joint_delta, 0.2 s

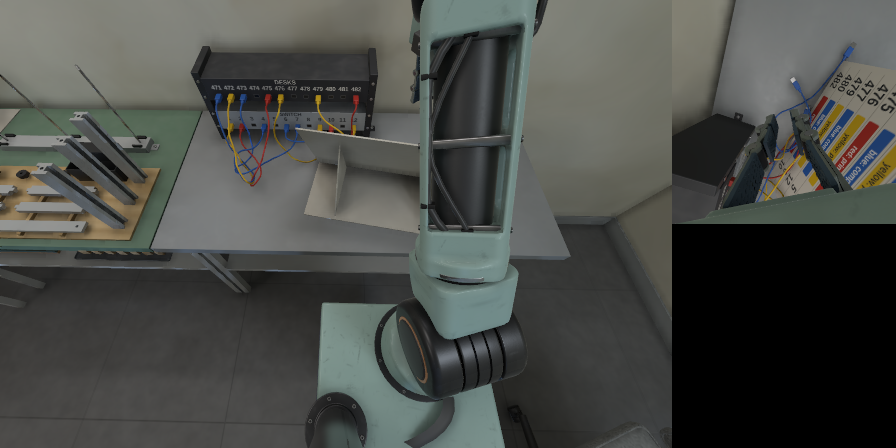R joints -16 35 -31 81 15 65 39, 599 -60 963, 5 -7 -100, -82 -57 0, 22. Torso joints 288. Base. Camera -15 137 1406, 49 1 -87, 3 -100 0

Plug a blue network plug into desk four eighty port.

R501498503518497476484500
